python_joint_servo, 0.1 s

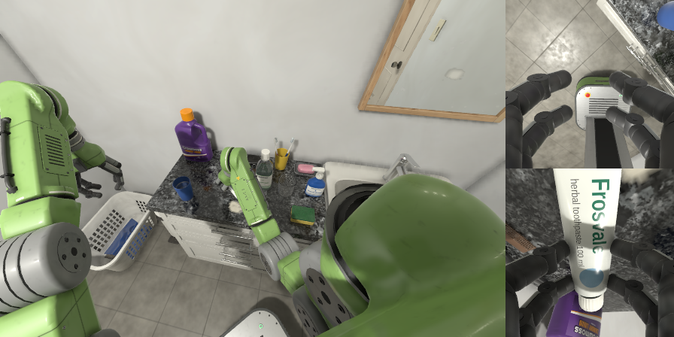R joints 5 -5 49 78 139 117 31, 601 -250 900, 45 -6 -89, -21 96 -17, 32, tips 18 -23 146, 18 25 146, -18 22 146, -18 -21 146. L joints -8 46 70 2 108 161 -154, 622 122 1097, 0 0 -100, 0 -100 0, 32, tips 18 24 147, 18 -24 146, -18 -24 146, -18 24 146. Torso joints 669. Camera 102 -46 1518, 58 -39 -71, -56 -83 0
right.servo_j([0.088, -0.087, 0.864, 1.356, 2.434, 2.041, 0.542])
right.gripper.move(0.032)
right.move_thumb(0.018, -0.023, 0.146)
right.move_index(0.018, 0.025, 0.146)
right.move_middle(-0.018, 0.022, 0.146)
right.move_ring(-0.018, -0.021, 0.146)
left.servo_j([-0.138, 0.795, 1.217, 0.038, 1.891, 2.813, -2.686])
left.gripper.move(0.032)
left.move_thumb(0.018, 0.024, 0.147)
left.move_index(0.018, -0.024, 0.146)
left.move_middle(-0.018, -0.024, 0.146)
left.move_ring(-0.018, 0.024, 0.146)
torso.move(0.669)

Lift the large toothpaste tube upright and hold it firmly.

right.servo_j([0.068, -0.192, 0.821, 1.526, 2.472, 1.872, 0.699])
right.gripper.move(0.018)
right.move_thumb(0.018, 0.001, 0.135)
right.move_index(0.018, -0.010, 0.130)
right.move_middle(-0.018, -0.012, 0.129)
right.move_ring(-0.018, 0.012, 0.129)
left.servo_j([-0.173, 0.759, 1.251, 0.047, 1.901, 2.798, -2.703])
left.gripper.move(0.033)
